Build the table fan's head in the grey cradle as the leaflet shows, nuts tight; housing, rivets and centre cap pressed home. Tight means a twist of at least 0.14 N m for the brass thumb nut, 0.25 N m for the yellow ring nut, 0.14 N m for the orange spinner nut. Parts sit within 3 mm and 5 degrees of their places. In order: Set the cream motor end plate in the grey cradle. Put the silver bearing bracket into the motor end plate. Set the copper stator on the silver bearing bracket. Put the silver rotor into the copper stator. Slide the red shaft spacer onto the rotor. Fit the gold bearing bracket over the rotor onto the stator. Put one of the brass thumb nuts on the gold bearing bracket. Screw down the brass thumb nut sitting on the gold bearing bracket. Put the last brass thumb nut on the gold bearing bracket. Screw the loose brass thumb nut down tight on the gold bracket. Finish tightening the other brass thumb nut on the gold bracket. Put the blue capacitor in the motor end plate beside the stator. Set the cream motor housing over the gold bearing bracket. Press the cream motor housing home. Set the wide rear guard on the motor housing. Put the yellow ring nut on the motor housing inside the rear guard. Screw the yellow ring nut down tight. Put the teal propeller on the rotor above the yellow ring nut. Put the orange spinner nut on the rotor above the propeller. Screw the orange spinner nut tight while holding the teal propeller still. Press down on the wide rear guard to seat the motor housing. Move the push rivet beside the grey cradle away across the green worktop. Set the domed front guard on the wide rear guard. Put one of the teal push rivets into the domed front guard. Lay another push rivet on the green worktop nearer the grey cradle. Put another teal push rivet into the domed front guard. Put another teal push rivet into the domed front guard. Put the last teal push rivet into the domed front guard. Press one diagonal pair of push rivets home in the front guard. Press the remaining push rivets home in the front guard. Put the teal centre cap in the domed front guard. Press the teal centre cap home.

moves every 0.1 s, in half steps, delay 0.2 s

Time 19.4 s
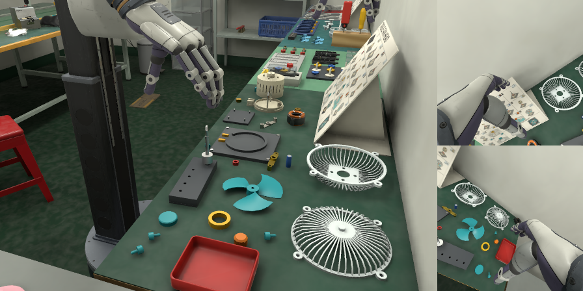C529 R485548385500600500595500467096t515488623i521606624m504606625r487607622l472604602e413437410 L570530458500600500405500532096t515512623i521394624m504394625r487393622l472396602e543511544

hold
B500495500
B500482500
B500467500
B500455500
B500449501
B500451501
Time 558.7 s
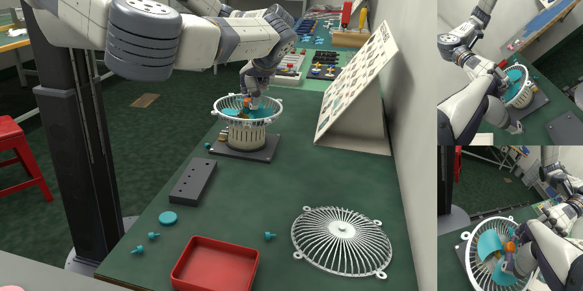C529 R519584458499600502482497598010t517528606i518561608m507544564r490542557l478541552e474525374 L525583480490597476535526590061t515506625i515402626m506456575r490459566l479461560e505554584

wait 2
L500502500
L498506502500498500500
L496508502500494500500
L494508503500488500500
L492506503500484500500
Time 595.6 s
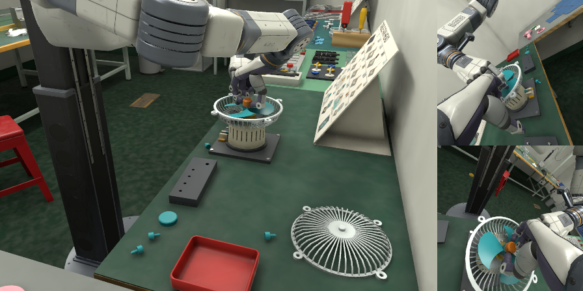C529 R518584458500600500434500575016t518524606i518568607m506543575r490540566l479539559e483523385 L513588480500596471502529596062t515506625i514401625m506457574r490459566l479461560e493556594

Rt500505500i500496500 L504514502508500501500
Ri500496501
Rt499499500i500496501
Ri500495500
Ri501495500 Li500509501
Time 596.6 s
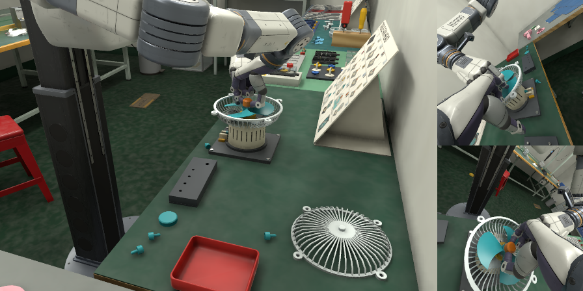C529 R519584459500600500434500575010t517527606i518562608m506543573r490540565l479539558e483523385 L513587480499596472503528596062t515506625i515400625m506457574r490459566l479461560e493556594

R500508500500530500500m500500497r500500497l501501498 L502514502
R502508500500566500500m500500497l500500498e465498455
R502506500500588500500t500504498i500494498m500500497r500500497l500500498e454492442
R504506502500594498500
R504508502500594500500m500500497r500501497l500501498
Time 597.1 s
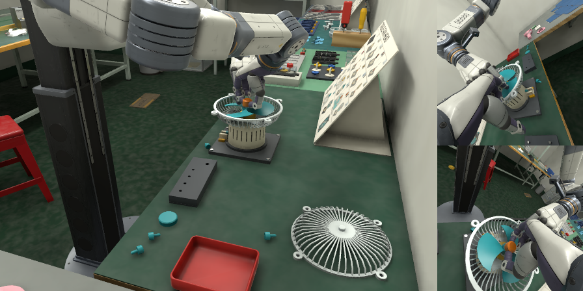C529 R519585458500600500458500591009t517529606i520562608m506543568r490540561l479540555e480523381 L514587480499596471502529596061t515506625i514402626m506457574r490459566l479461560e493555594

R504506500500592500500e464472459
R502506500500586500500m500500497r500501498l500501498 Li502505502
R502506500500582498500e476492478
R502506500500580498500m500501498r499501498l500501498 L502514500i502505501
R502506500500582500500 Li502505501
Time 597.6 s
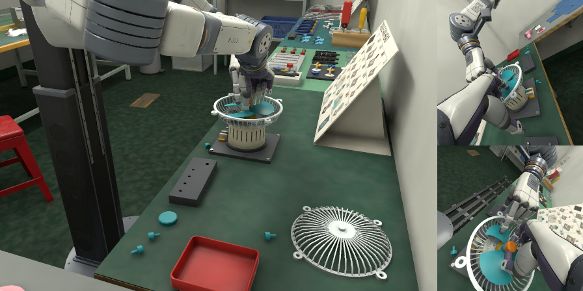C529 R519585458500600499533501594008t518529606i518562608m506544564r490541558l479541552e470518369 L513587480499596472502528596061t515506625i515403626m506457574r490459566l479461560e493556594

R502506500502582500500
R502506500502588498500m500501500r500502499 Li501501500
R502506500500592498500 Li501500499
R504504500500594498500 Li501499499
R504504500500594498500e536552555 Li501498498
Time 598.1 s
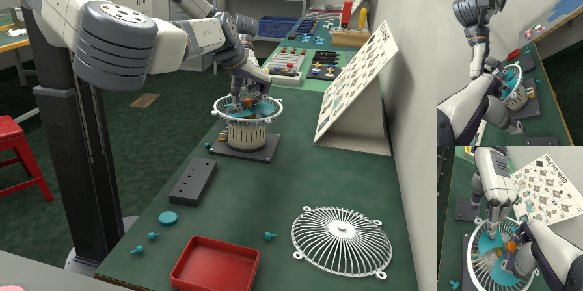C529 R519585457500600500588500548009t518530606i518562608m506545563r490542556l478542551e466526368 L513587479500596472502528596060t515506625i515405627m506457574r490459566l479461560e494556594

R502506498500596498500 Li501496497
R502506498500596500500e546548576 Li500496497
R502506498500596500500 Li500498498
R500506500498592500500e540540580 Li499500500
R500502500498562500500e532512555 L502510500i499503502
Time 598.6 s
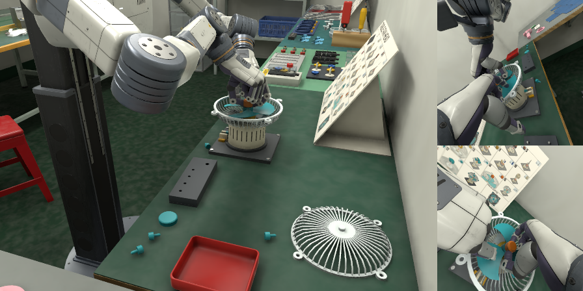C529 R519585457501600501595500468009t518530606i518562608m506545563r490543555l478542551e474540381 L513588480499596472502528596064t515506625i516397623m506457574r490459566l479461560e494556594

R502500500t500502499i501495498 L502512500i499504502
Rt500501499i500498499e511488505 Li499506503
R502500498t500499500i500501500 L502512498i499508503
Rt500497500i500502500 Li499509503
Rt500495500i500504500 L504514500i499509502
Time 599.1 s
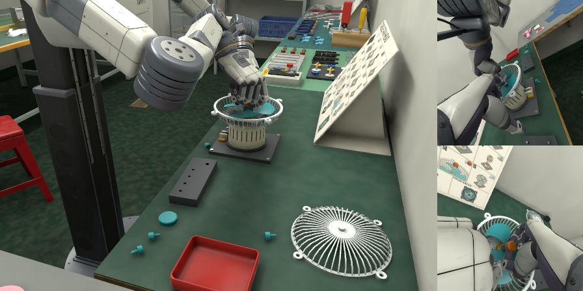C529 R519585457501600500578499438010t518530607i518563608m506545563r490543555l478542551e480543392 L513588480499596472502528596065t515506625i515396624m506457574r490459566l479461560e493556594

Rt499494500i499506499m500499505r500499502l500499501 Li500509502
Rt499494500m500498507r500498506l500498505
Rt500499500m500498507r500498505l500498504 Li499509502
Ri500501500m500500506r500500505l501499506 Li499510502
Ri500499500m500500504r500499505
